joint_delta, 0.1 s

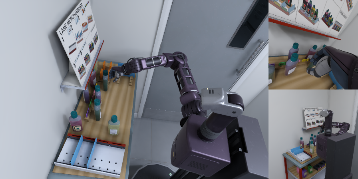R joints 122 69 -114 113 61 -69 88, 533 -309 248, 24 16 -96, 82 -57 11, 19, tips 13 23 105, 17 55 105, 3 55 105, -10 55 102, -23 57 92. Torso joints 682. Base. Camera 303 380 954, 9 -68 -73, -96 -25 12

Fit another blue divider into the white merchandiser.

R491532503467475479502501t500500500i500500500m500499499r500500500l500500500 B500500500
